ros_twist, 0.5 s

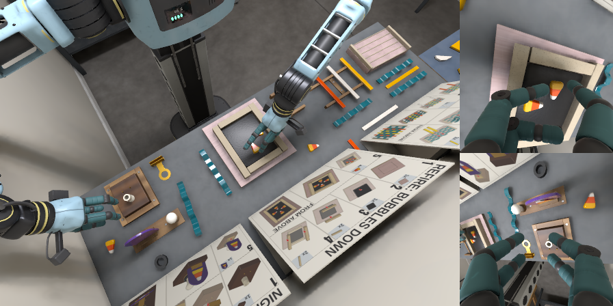R 419 -450 172, 10 37 -92, -26 -89 -38, 35, tips 19 -25 131, 19 26 132, -19 25 131, -19 -25 131. L 444 42 56, 7 -25 -97, 23 -94 26, 28, tips 18 53 131, 19 9 117, -19 21 85, -19 92 115. Base. Camera 616 -210 739, -27 16 -95, 55 84 -1

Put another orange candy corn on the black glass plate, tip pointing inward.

right_twist: {linear: {x: 0.000, y: 0.000, z: 0.000}, angular: {x: 0.00, y: 0.00, z: 0.00}}
right_gripper: {position: 0.036}
right_thumb: {thumb_x: 0.000, thumb_y: 0.000, thumb_z: 0.000}
right_index: {index_x: 0.000, index_y: 0.000, index_z: 0.000}
right_middle: {middle_x: 0.000, middle_y: 0.000, middle_z: 0.000}
right_ring: {ring_x: 0.000, ring_y: 0.000, ring_z: 0.000}
left_twist: {linear: {x: 0.057, y: 0.126, z: 0.010}, angular: {x: -0.08, y: -0.10, z: 1.16}}
left_gripper: {position: 0.027}
left_thumb: {thumb_x: 0.000, thumb_y: 0.000, thumb_z: 0.000}
left_index: {index_x: 0.000, index_y: 0.000, index_z: 0.000}
left_middle: {middle_x: 0.000, middle_y: 0.000, middle_z: 0.000}
left_ring: {ring_x: 0.000, ring_y: 0.000, ring_z: 0.000}
cmd_vel: {linear: {x: 0.000, y: 0.000}, angular: {z: 0.000}}
